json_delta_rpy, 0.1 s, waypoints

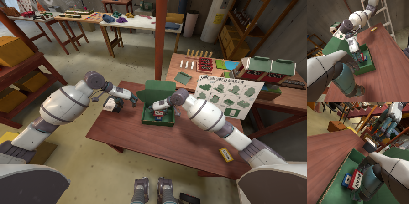R 516 -42 57, 10 -2 -99, 15 99 0, 72, tips 21 12 153, 30 104 155, 6 105 155. L 509 176 173, 0 0 -100, -16 99 0, 58, tips 21 -19 153, 30 -97 155, 6 -97 154. Base. Head 0 54. Camera 121 0 744, 59 0 -81, 0 -100 0

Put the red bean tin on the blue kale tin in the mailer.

{"right": {"position": {"x": -0.1, "y": -0.8, "z": -19.1}, "rotation": {"roll": 0.2, "pitch": -0.6, "yaw": -0.6}, "grip": 0.48, "thumb": {"thumb_x": 2.2, "thumb_y": 37.9, "thumb_z": -6.9}, "index": {"index_x": -0.2, "index_y": -25.0, "index_z": -3.0}, "middle": {"middle_x": 0.4, "middle_y": -12.4, "middle_z": -2.0}}, "left": {"position": {"x": -0.3, "y": 0.1, "z": 0.3}, "rotation": {"roll": 0.3, "pitch": 0.2, "yaw": 0.0}, "thumb": {"thumb_x": 0.3, "thumb_y": -0.3, "thumb_z": 0.2}, "middle": {"middle_x": 0.2, "middle_y": 0.9, "middle_z": -0.4}}, "base": {"forward": 0.1, "left": -0.1, "turn_left": 0.0}, "head": {"pan": -0.6, "tilt": 0.3}}
